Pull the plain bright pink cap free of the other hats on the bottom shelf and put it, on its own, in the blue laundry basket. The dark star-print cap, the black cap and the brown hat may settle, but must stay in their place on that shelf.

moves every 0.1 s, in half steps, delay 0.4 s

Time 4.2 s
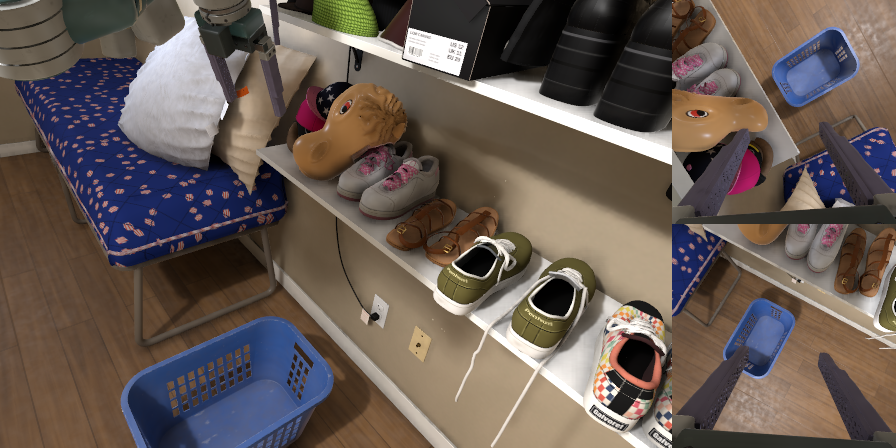C533 R473555413520591536588499453080e435519346 L460553506519597488404516477080e403510541

hold
R500504500 L500504500
R500512500e500512500 L500512500e500512500
R500522500e500524500 L500522500e500524500
R500534500e500534500 L500534500e500534500
R500542500e500540500 L500544500e500540500
R500554500e497548499 L500554500e497546499
R500548500e497546499 L500548500e497544499
R500542500e500540500 L500540500e500540500
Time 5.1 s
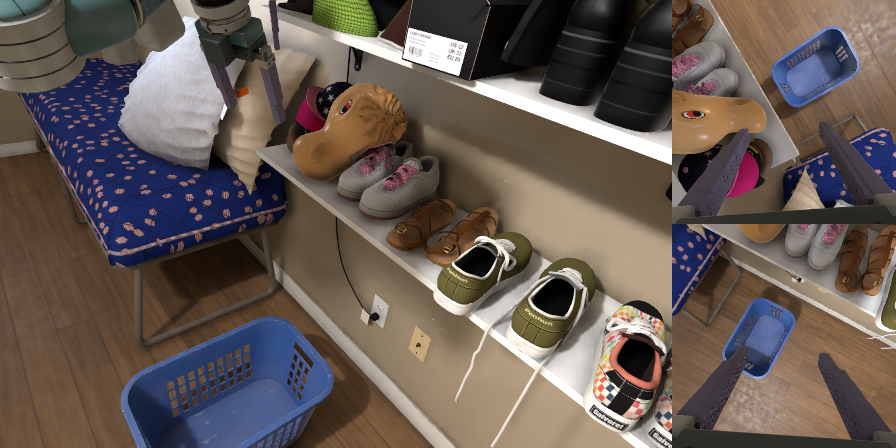C533 R473559413520591536588499453080e434522346 L460557506519597488404516477080e403513541

R500540500e500542500 L500540500e500542500
R500540500e500540500 L500540500e500542500
R500538500e500538500 L500538500e500538500
R500536500e500538500 L500536500e500536500
R500536500e500538500 L500536500e500538500
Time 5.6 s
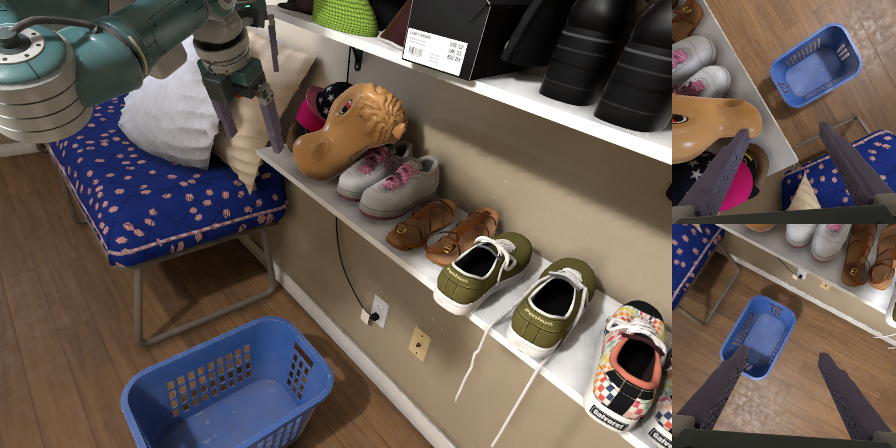C533 R473571413520591536588499453080e434533346 L460569506519597488404516477080e402524541

R500536500e500536500 L500536500e500538500
R500538500e500536500 L500538500e500538500
R500538500e500536500 L500538500e500536500
R500536500e500536500 L500536500e500536500
R500534500e502536499 L500534500e500536500
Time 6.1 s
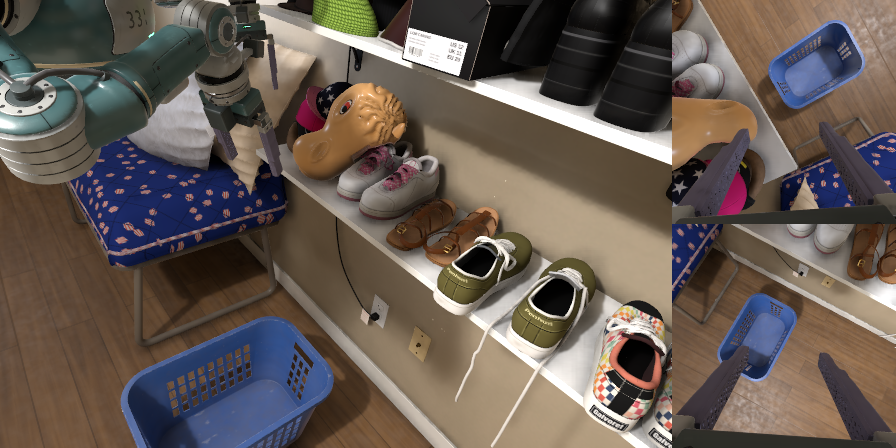C533 R473582413520591536588499453080e434545346 L460580506519597488404516477080e402536541

R500538500e500540500 L500538500e500540500
R500540500e500540500 L500540500e500538500
R500540500e500540500 L500538500e500538500
R500540500e500540500 L500540500e500540500
R500538500e500538500 L500538500e500540500
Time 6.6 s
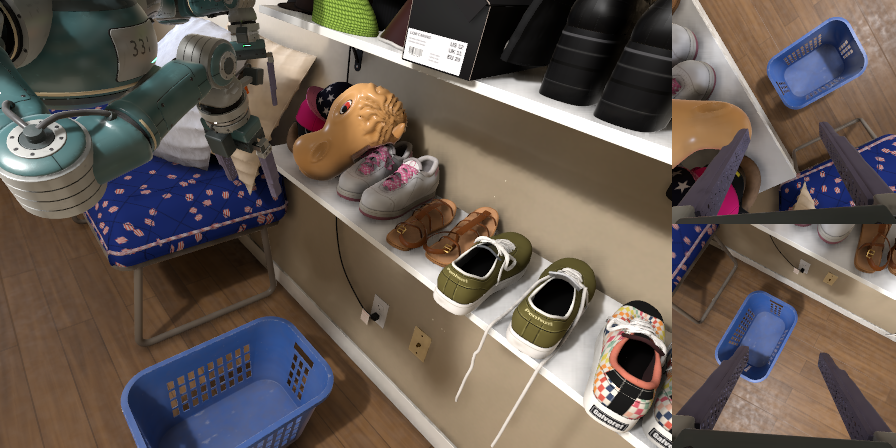C533 R473592413520591536588499453080e434555346 L460590506519597488404516477080e402546541

R500534500e502536499 L500534500e500538500
R500524500e504532500 L500526500e503536501
R500512500 L500514500
R500504500
hold
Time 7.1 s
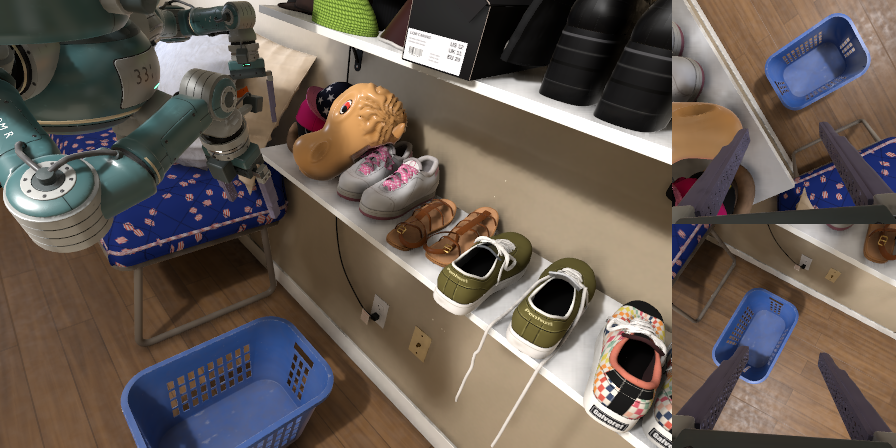C533 R473602413520591536588499453080e434565346 L460600506519597488404516477080e402556541

hold
hold
L500502500498498501460
L505504504492486497460
L507508510485474497460
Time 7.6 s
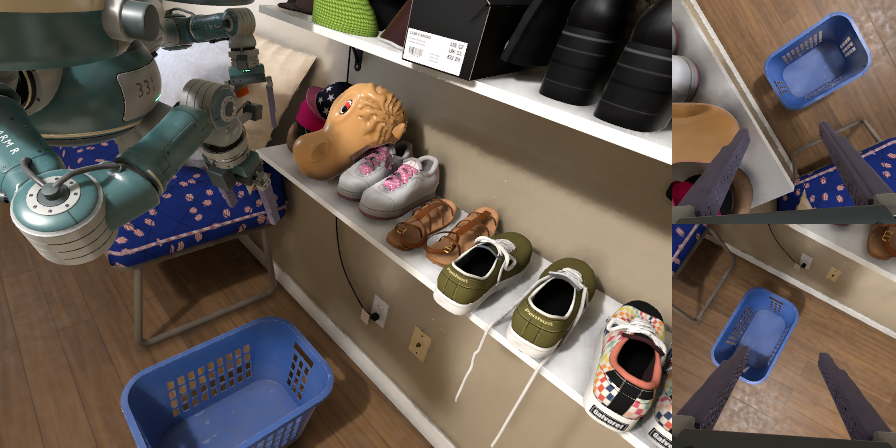C533 R473604413520591536588499453080e435567346 L460602506519597488404516477080e403558541

L509510513482468496500
L509508513482468496500
L511506512483468493460
L510506515483466493500
L510504515484466495500
L510502515484466495500
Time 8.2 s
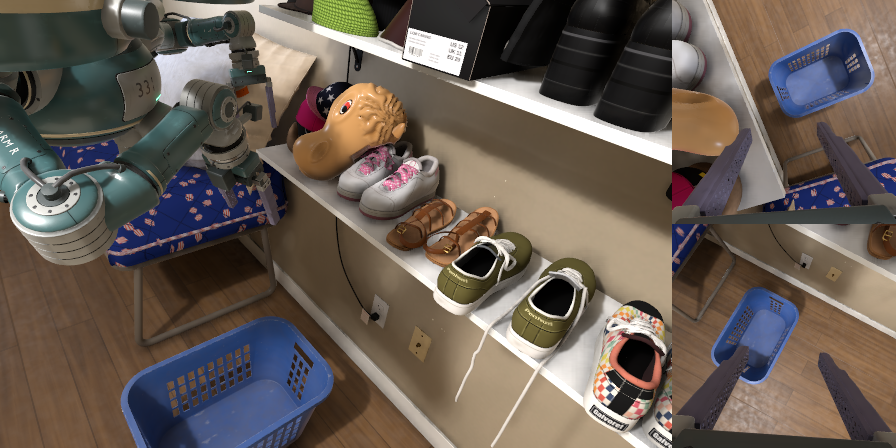C533 R473604413520591536588499453080e435568346 L461603508524595481410515459066e397563540

L512500514484468495500
L512500514482466496500
L513498516482466496500
L512496519482466496500
L512496519482468496500
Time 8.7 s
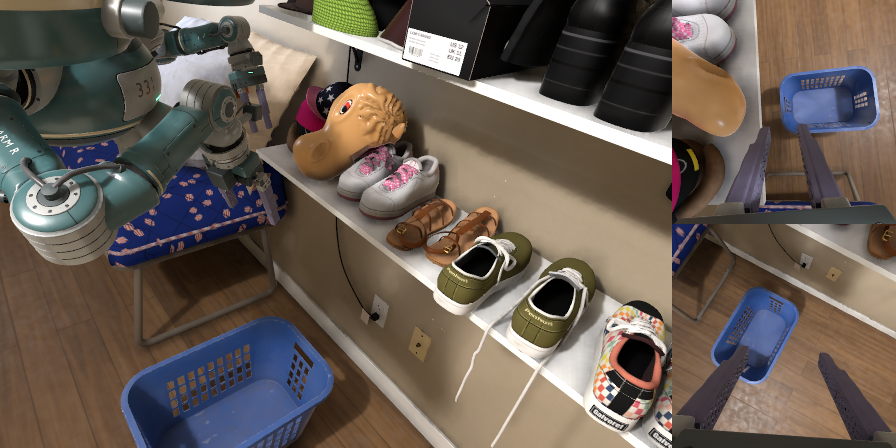C533 R473604413520591536588499453080e435568346 L464604512536590476428510431031e391569537

L512494519482468496500e487508493
L513494520483468498500
L513494520483466498500
L514492522482466496500
L514492522480468497500
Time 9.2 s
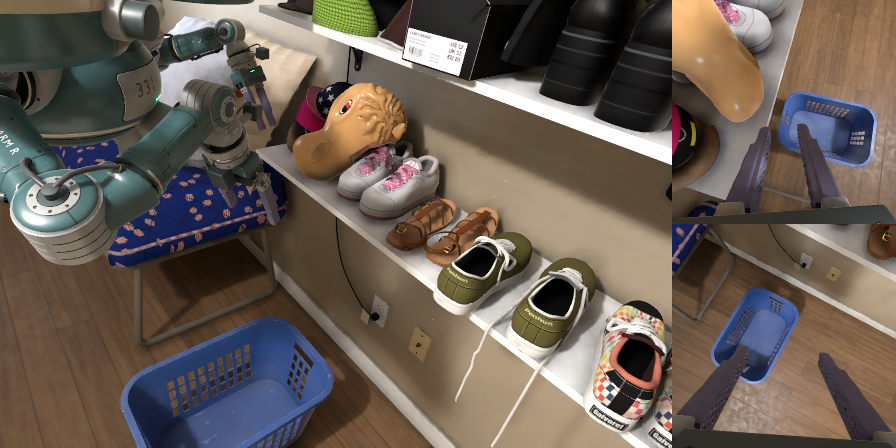C533 R473604413520591536588499453080e435568346 L467603516547584473452499412031e387573535

L514492522480468497500
L512492523482468496500
L512492523482468496500
L513492525481468494500
L512492528479468495500
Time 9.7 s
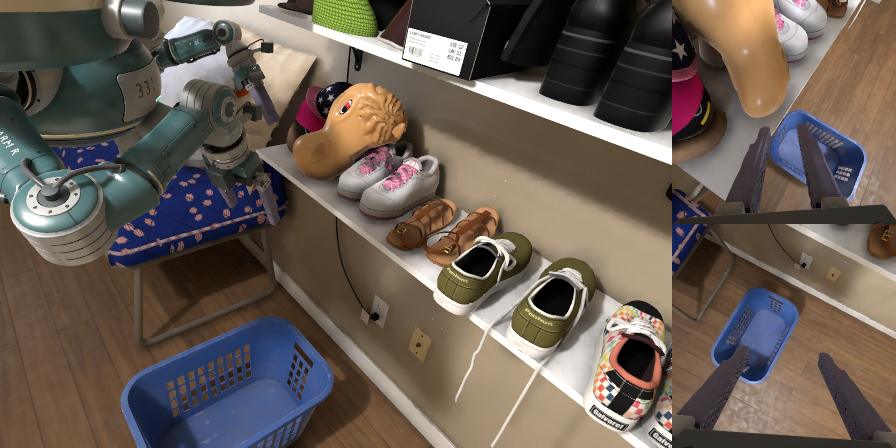C533 R473604413520591536588499453080e435568346 L470602522556579475477486404031e386576533

L511492526480468497500
L511490526480468497500
L512490528482468496500
L510490528481468494500
L510488528479468495500
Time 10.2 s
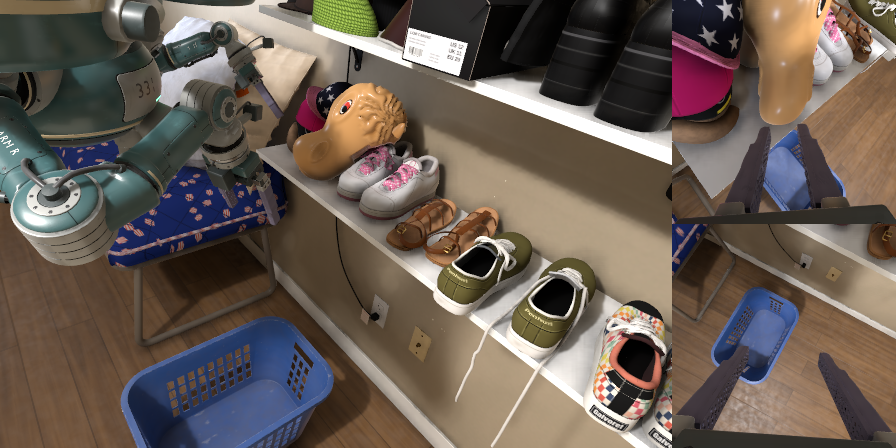C533 R473604413520591536588499453080e435568346 L474599529566572480507467406031e384579531

L510486528479468495500
L511486530481468494500
L510484528481468494500
L510482528479468495500
L510478531478470493500
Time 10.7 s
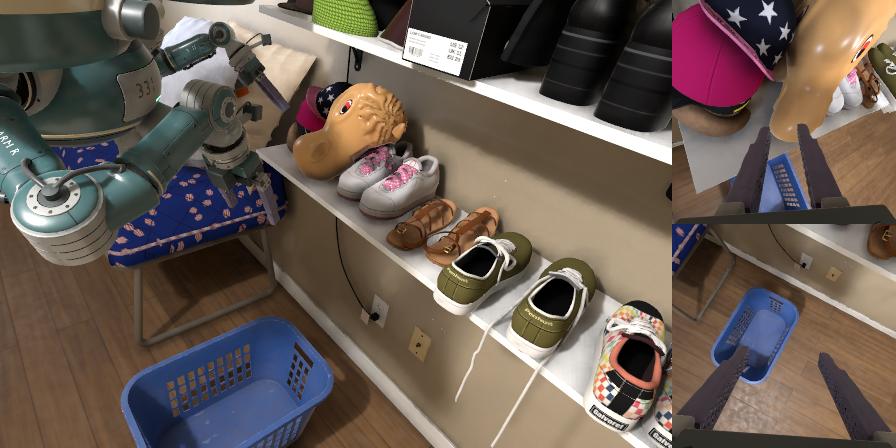C533 R473604413520591536588499453080e435568346 L476597535574566487529451417031e384581529

L510476531480468492500
L511472530481468494500
L511466530482468496500
L510460533482466496500
L510460531485468497500
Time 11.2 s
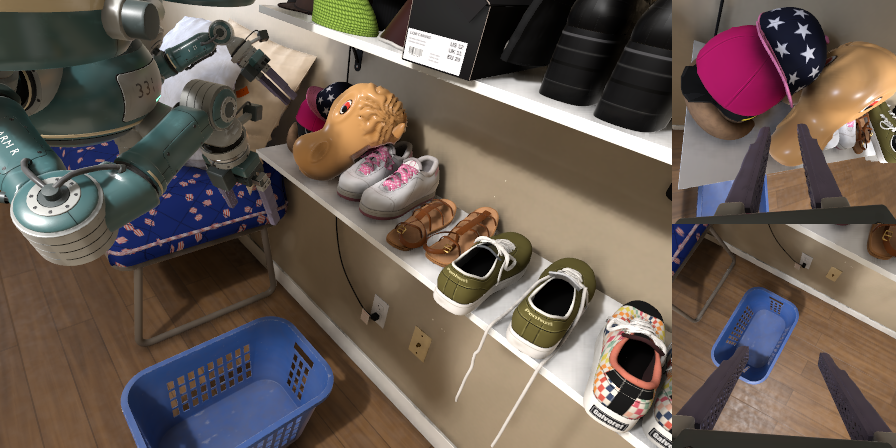C533 R473604413520591536588499453080e435568346 L479591544580560498548434442031e386583529

L508474519490480498500
L504490507497492499500
hold
hold
hold
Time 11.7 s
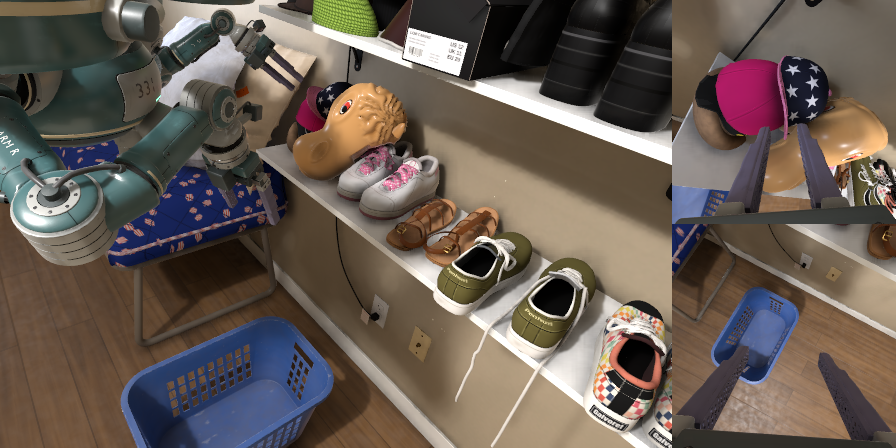C533 R473604413520591536588499453080e435568346 L482582552581558512558425468031e391580532

hold
L513514504
L527528508500502500500
L534532509e510492506
L534528509501502502500
L533526507
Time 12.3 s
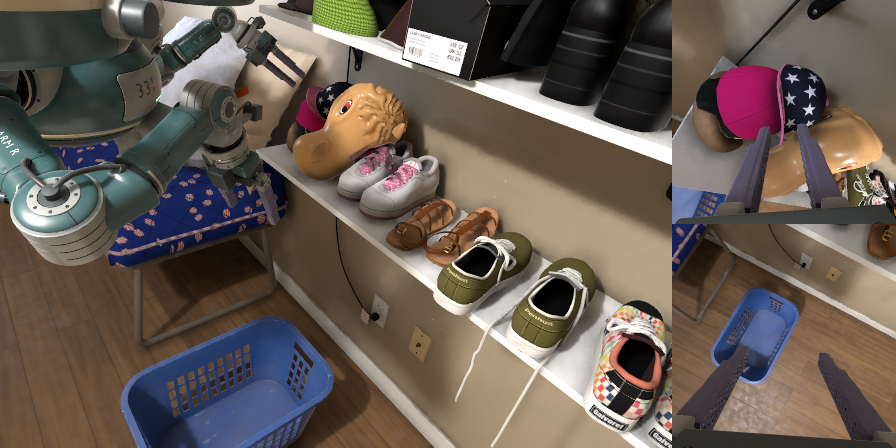C533 R473604413520591536588499453080e435568346 L483583552581558513559425469031e391581532

L530522505
L517514502
L505504502
hold
L500498500499500498470
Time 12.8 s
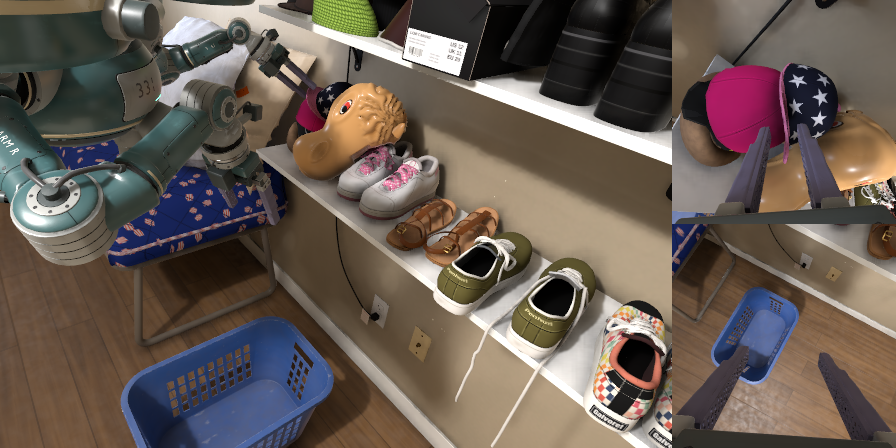C533 R473604413520591536588499453080e435568346 L491590554580558512559426468031e395579534

hold
hold
hold
hold
hold
hold
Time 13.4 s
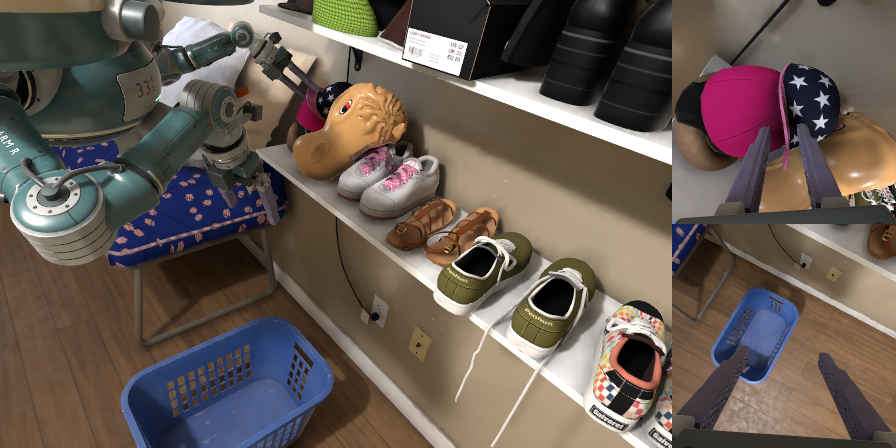C533 R473604413520591536588499453080e435568346 L493591555581558512558425468027e396579534

hold
L492484502502500490500
L486468503503498480500
L475462500504498478500
L466466491505500479500
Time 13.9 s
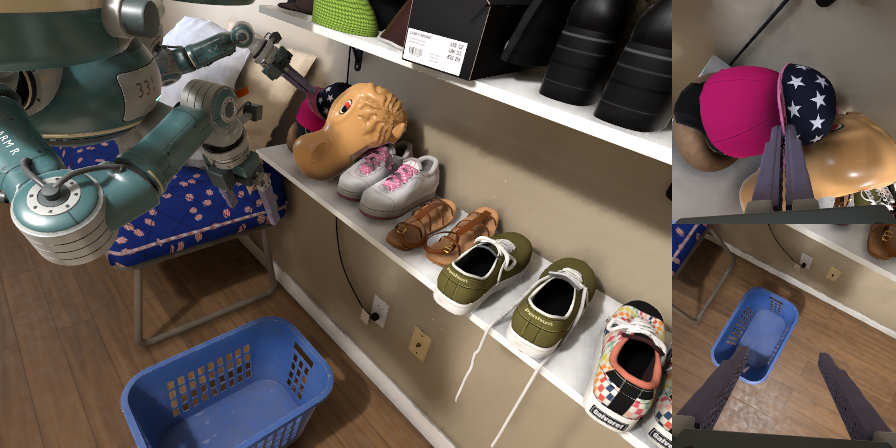C533 R473604413520591536588499453080e435568346 L493590555581558512558425468003e396579534

L449480475502500487500
L436492459
L430498453
L436500455
L460502471
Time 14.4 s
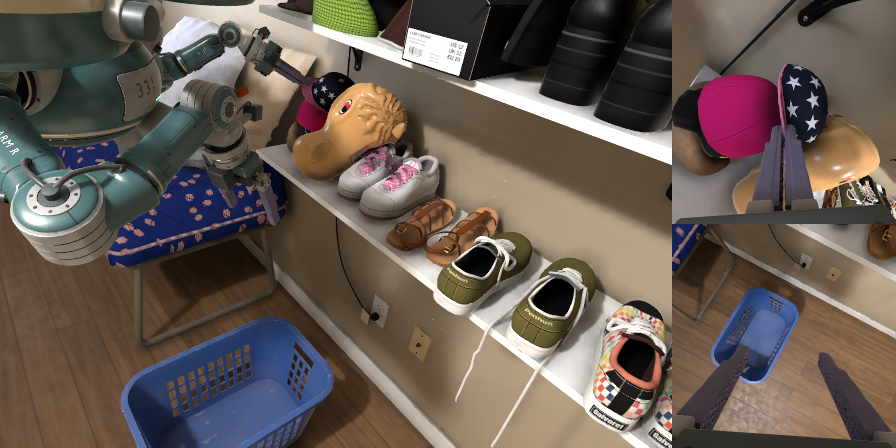C533 R473604413520591536588499453080e435568346 L486583554589544514546418466002e387586527

L485502488
hold
hold
R494510501510510506460 L469508505492504502500
R487520505522518511460 L437516508487504505500
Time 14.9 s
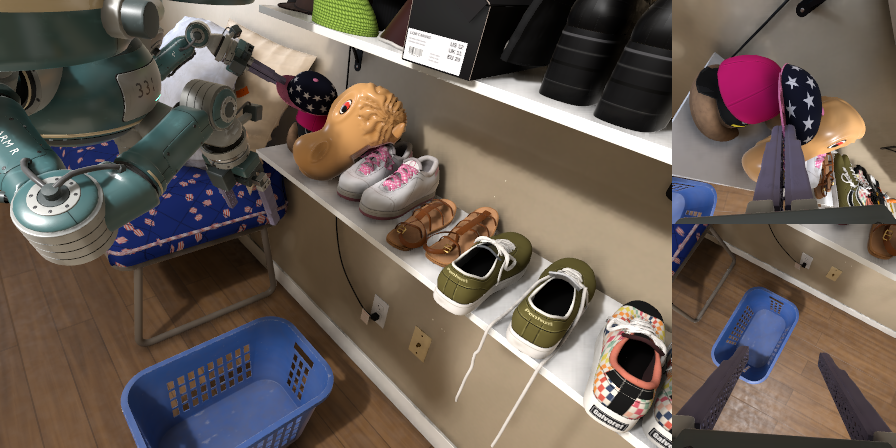C533 R473604413520591536588499453080e435568346 L472583544589544514546418466002e377590518

R480524506526522516460 L419522504485504506500
R484522504526522516500 L421526496486506507500
R486522503525522514460 L424534488485506510500
R482524505527524513466 L426538480484506513500
R483522507525524514500 L434542469483506511500
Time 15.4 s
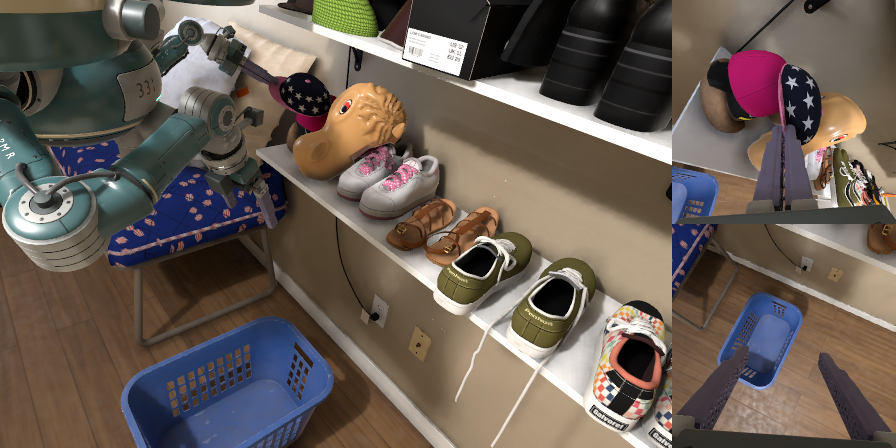C533 R472606414519589542585506447080e432570344 L465584545588546510547417469002e373589516

R485522506525524514500 L441544461483510511500
R484520504525522514500 L452546448482512509500
R482520505526522516500 L464546440481514508500
R484520504526524516500 L480548431481516503500
R484520504524524515500 L494546429480516501500
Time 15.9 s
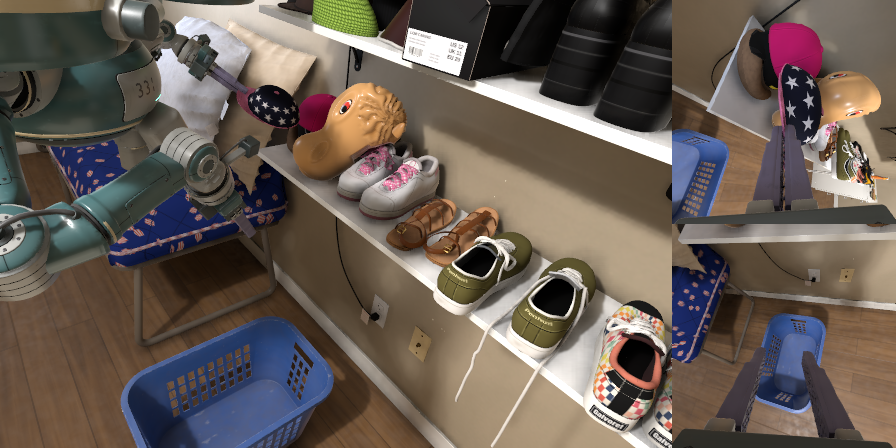C533 R467612415519578559568533435038e419577338 L444594540584554497552417479002e362588502

R484518504524524515500 L505544427482516500500
R484516504525524514500 L512542428484514499500
R483516502525524514500 L519540429484514499500
R483516502524524515500 L521538428486514498500
R482516505524524515500 L524536429487512498500
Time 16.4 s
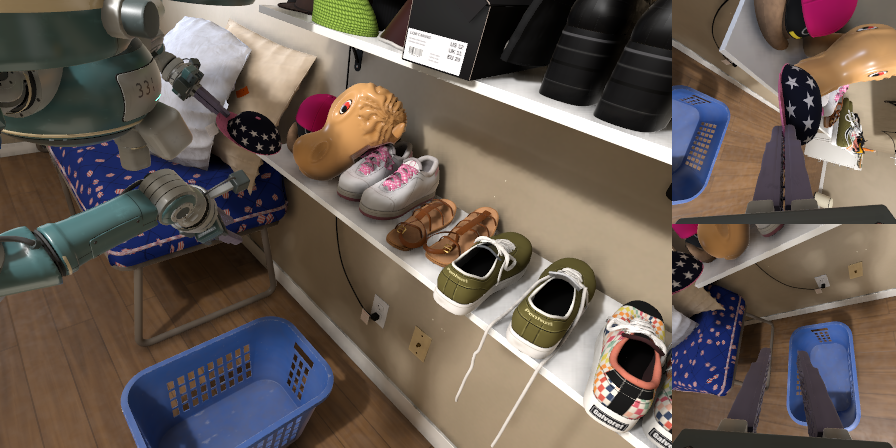C533 R463617416522567571550555432030e410579335 L438605525581555479553417485002e360590493

R481516503524524515500 L525536428486512498500
R480514501524524515500 L525534428486512498500e507506478
R481514503524526515500 L525530428487510498500e495496487
R480514504522526516500 L523528427490508498500e487490493
R480512501522526516500 L521528428490508498500e487490498
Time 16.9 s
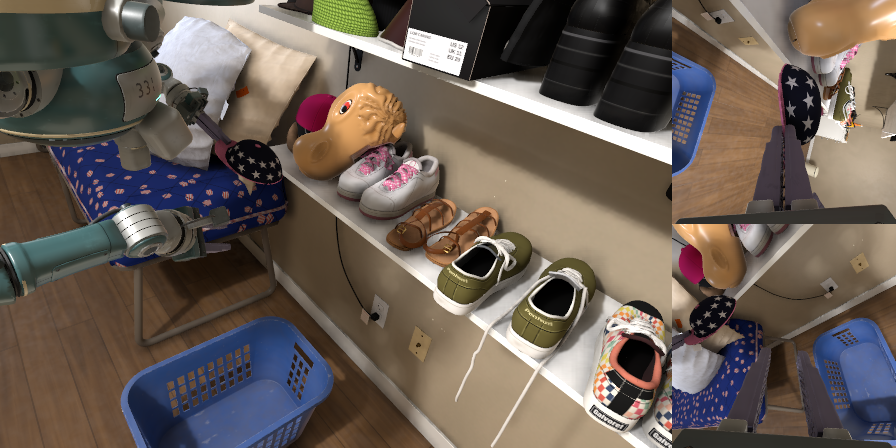C533 R458621417531554578526574438030e400580333 L443616506578550462551414490002e363594484

R480510501521526514500 L520528426490508498500e491490500
R479510502521526514500 L518526423490508498500e497494495
R477510503522526516500 L516522422493508499500e497496495
R479510502522526516500 L514522423493508499500e500500491
R479508502521526514500 L511520422493506499500e498500492
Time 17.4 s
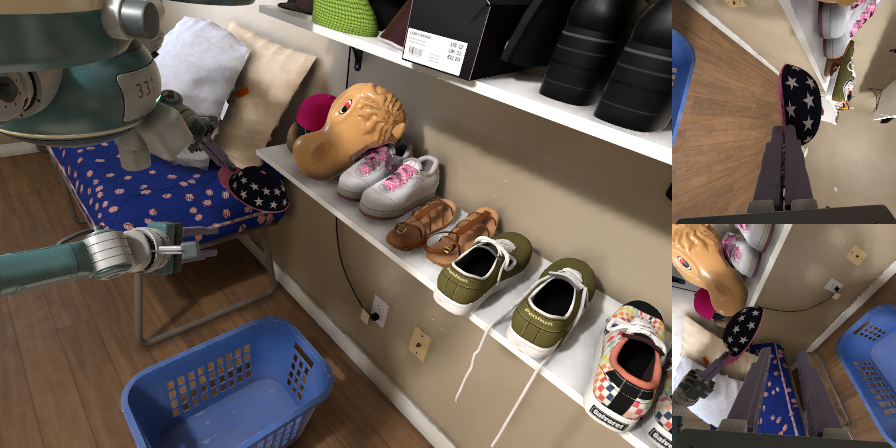C533 R453625418544541580500589454030e389581332 L450625484574544449549413496002e362593481

R478508500519528515500 L508518421493506499500e496498497
R477508499519528515500e449510522 L504518421493506499500e496498497
R475510500520528517500e465502516 L501518420495504498500e500498496
R477508499517528516500e467502515 L503516419495504498500e500500491
R475508500518528518500e459504521 L500514419495504498500e503502492
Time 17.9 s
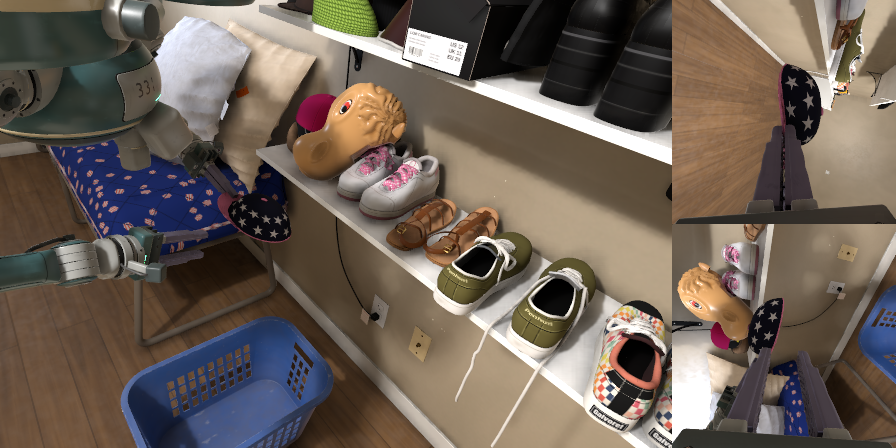C533 R447628418558533574479594475030e377584337 L454631463571539442548412499002e362593479

R475508500518528518500e462502522 L499512421495504498500e505506497
R483508502516528517500e467506527 L499512424495504498500e507506505
R510514519510518511500e481528542 L497508452e505506506
R543522539
R564526548
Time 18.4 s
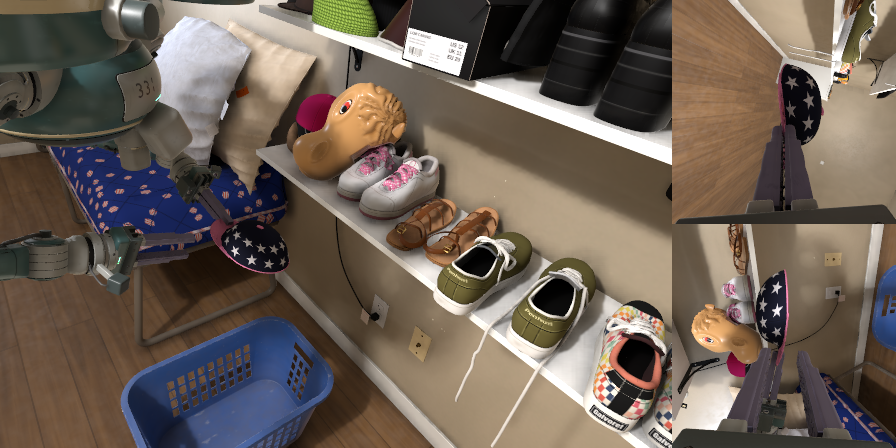C533 R441629418570531564462593496030e369585341 L455635444570536438547412502002e362593477

R560524545
R536516526
R512506510
hold
R497500499500500500470
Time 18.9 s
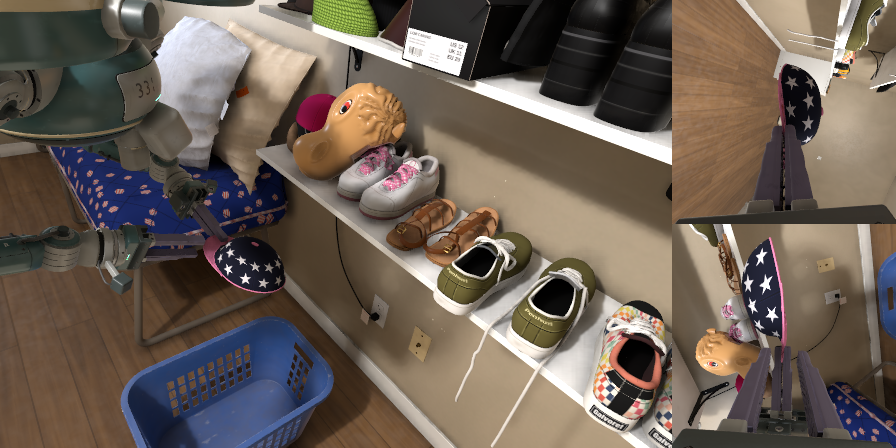C533 R449634426576532557456589509030e372596352 L455637434569534436546411503002e363594478

hold
hold
hold
hold
hold
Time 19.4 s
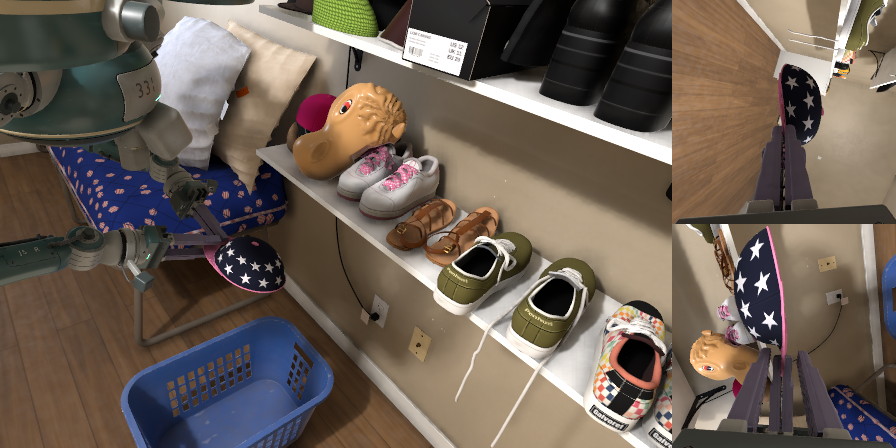C533 R451636428576532557456589509029e374597353 L455637434569534436546411503002e363594478

R500502500
hold
hold
L501498497499500498524
hold
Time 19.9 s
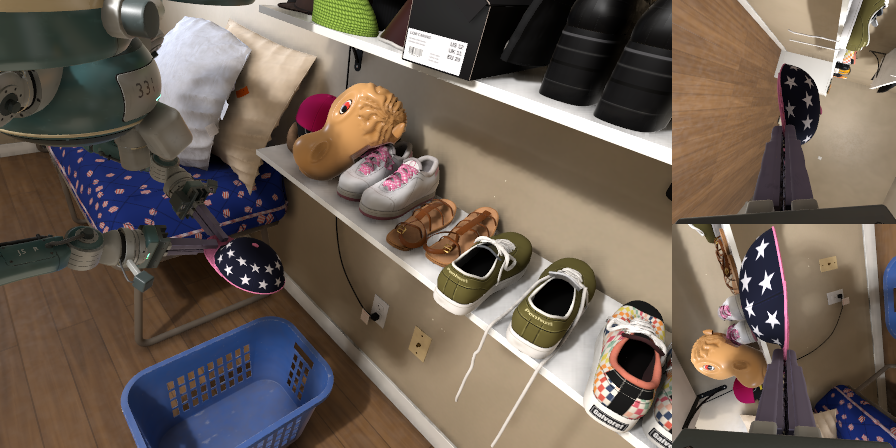C533 R451635428576531557457590509001e374598353 L455637434568534436547412503002e363594477

hold
hold
hold
hold
hold
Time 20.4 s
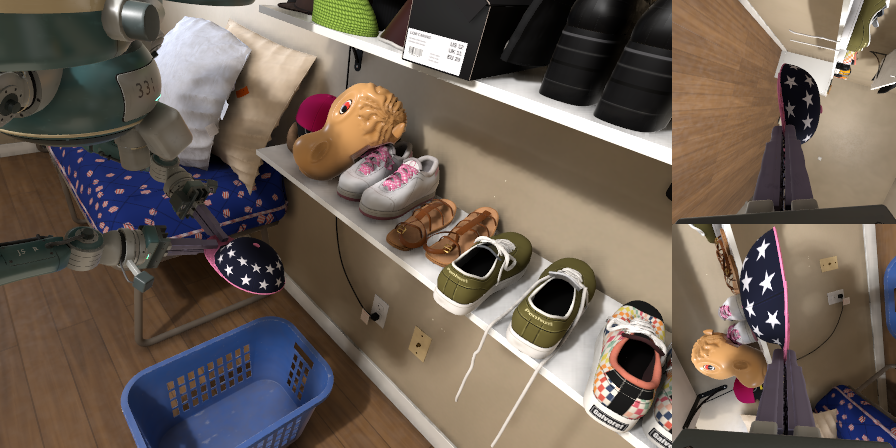C533 R452635428576531557457590509001e374598353 L455637434568534436547412503002e363594477

hold
L495498507
L485492515
L473486526
L460482537
L480484551501498497535
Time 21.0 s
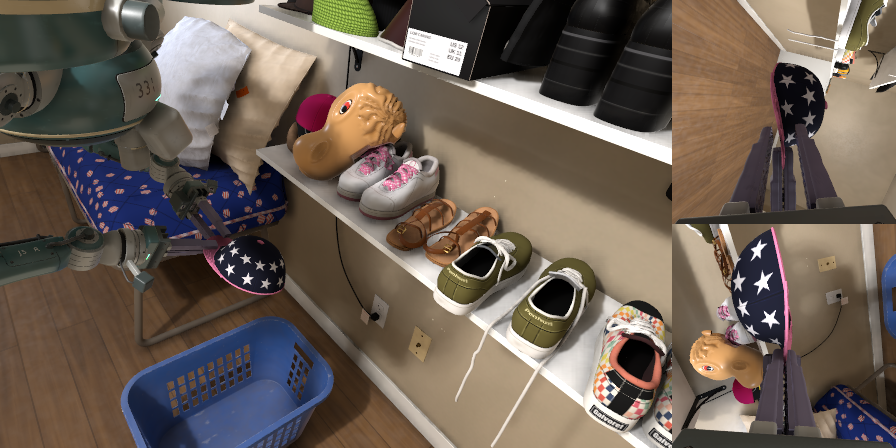C533 R451636428576532557456589509002e374598352 L455637434569534436546411503026e363594477

L524494567502494495500
L558498580503488492500
L563496591505482493500
L553494597505478493500
L543490599507476492500
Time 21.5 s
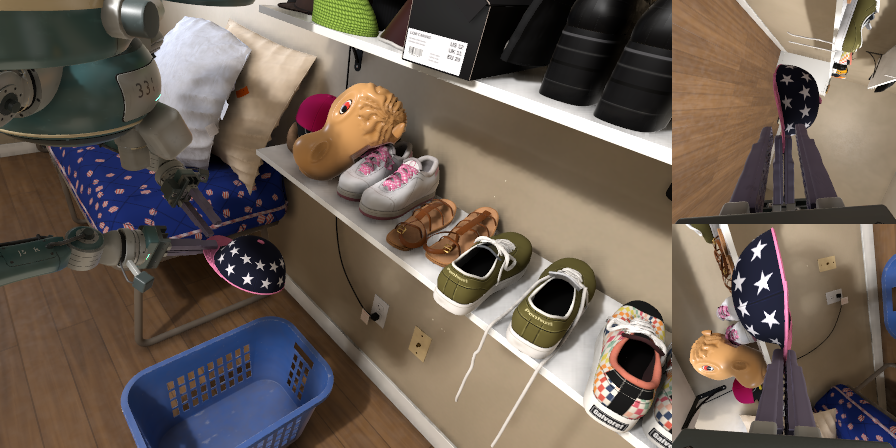C533 R451636428576532557456589509002e374597352 L448634442569534436546411503026e358589483

L533484602507476492500
L526482606508476494500e502500508
L522480606508476494500
L519478605509476491500
L515476605508476489500
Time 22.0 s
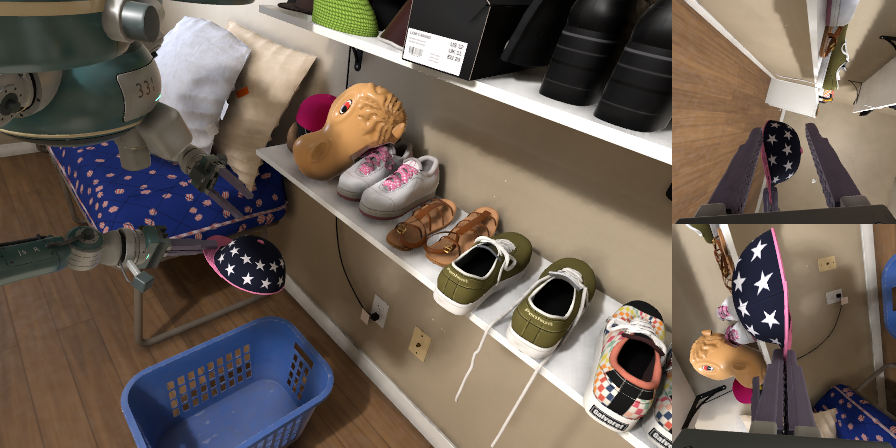C533 R451636428576532557456589509002e374597352 L462632466580531449539408506054e363593490

L513474606506476490500
L511474607507476492500
L509472608509476491500
L508472606508476489500
L512470604505476488500
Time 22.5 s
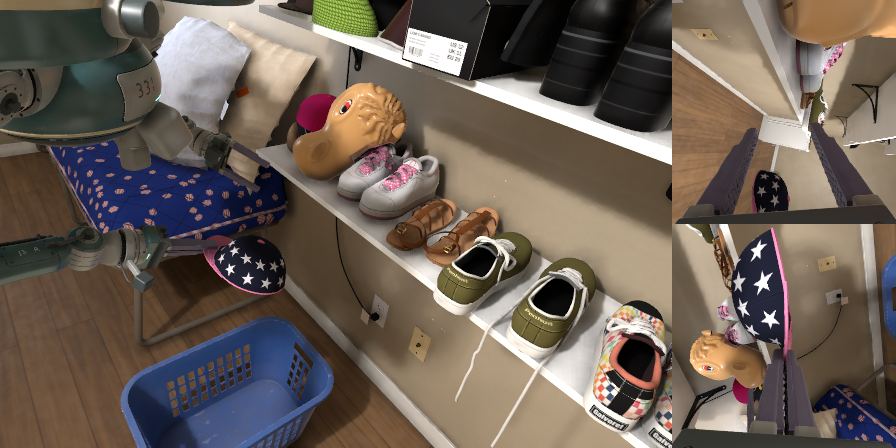C533 R451636428576532557456589509002e374597352 L467626493591527469531405506061e364593493

L515468605507476487500
L516468604508476489500
L518466603507476487500
L522466602507476487500
L522464602507476487500e543516522
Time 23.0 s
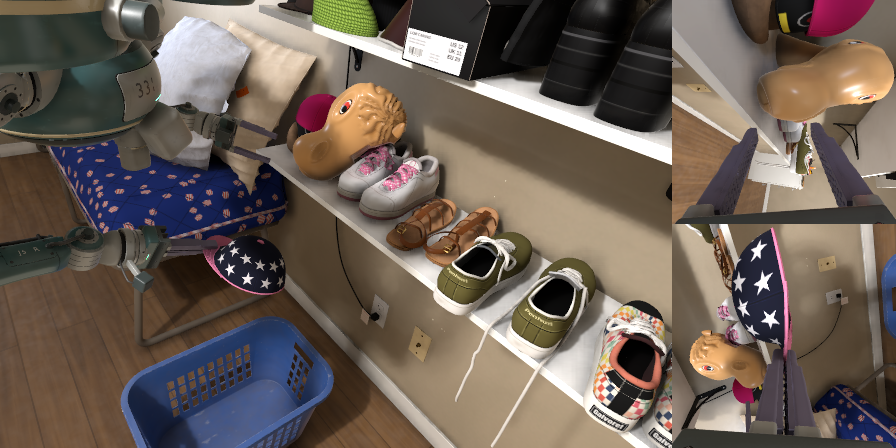C533 R451636428576532557456589509002e374597352 L470618524598519492520402506061e368595498

L522464602507476487500
L517472579504480491500
L510486540
L503498510502496499500
L499502498
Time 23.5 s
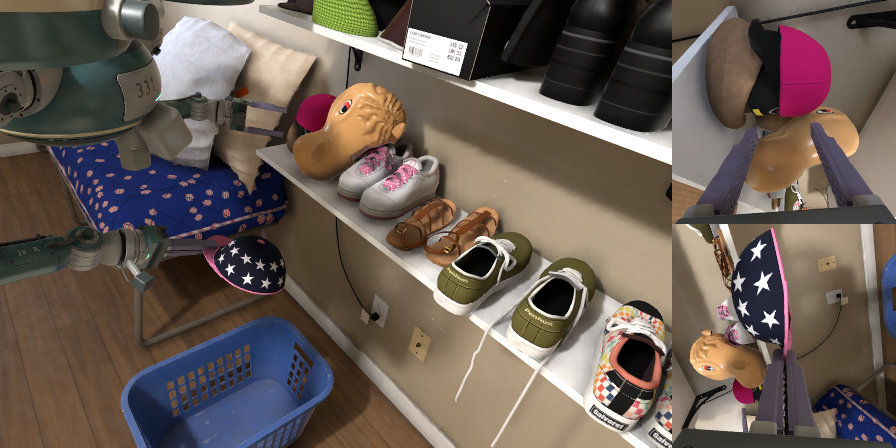C533 R451636428576532557456589509002e374597352 L475609551599508513507400502061e379599505

hold
hold
L513500502
L526498507499500503500
L531498508
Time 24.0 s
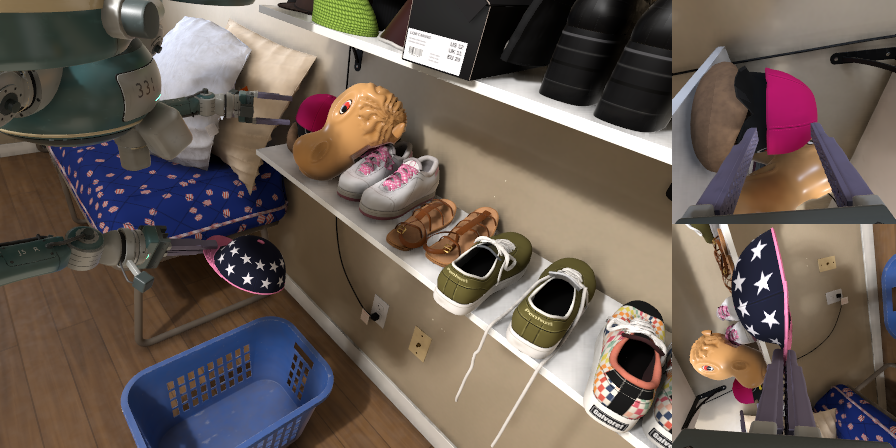C533 R451636428576532557456589509002e374597352 L477606559598504520504400501061e381599506

L527498508500500504500
L520492508498498513500
L512484505496498518500
L507484505497500520500
L507490501496500518500e481422567
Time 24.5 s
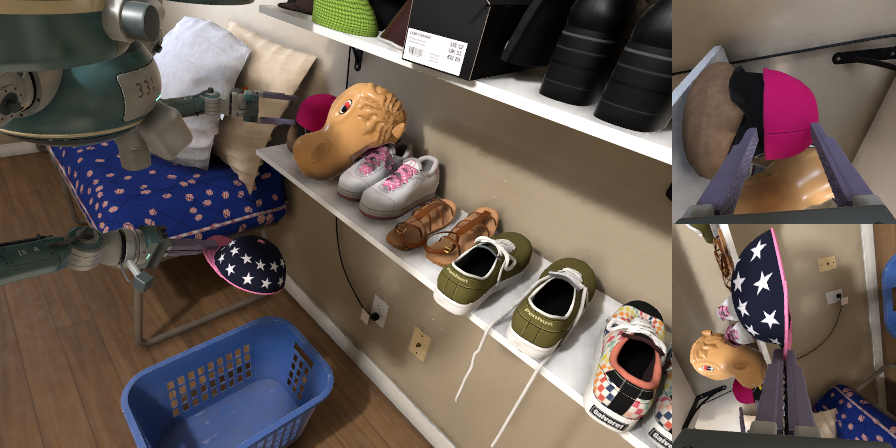C533 R451636428576532557456589509002e374597352 L482606561598505520505400501061e384598510

L505494502496498518500e490422559
L506492499495500516500e499426550
L515486494494502519500e513472525
L520482499492502529500e530508509
L520484508493498533500e537504515
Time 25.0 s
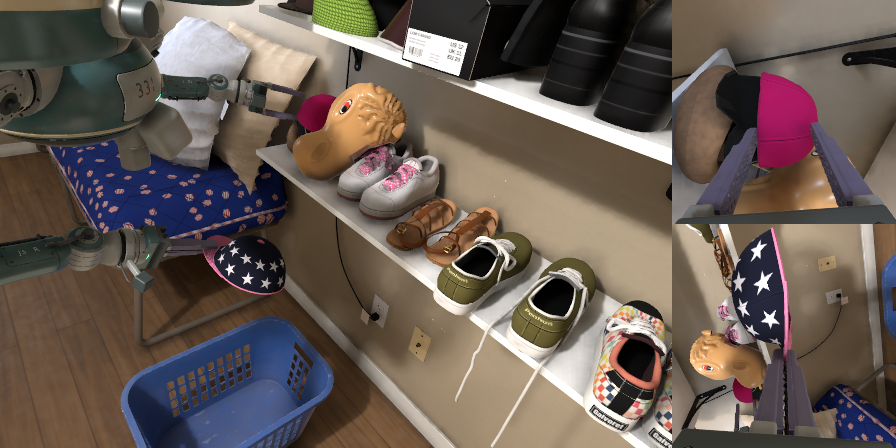C533 R451636428576532557456589509002e374597352 L485603562596519521519402503061e378584524

L518484509493498531500
L517486507495498525500
L518484504495500521500
L520482503497502515500
L522478500497504508500
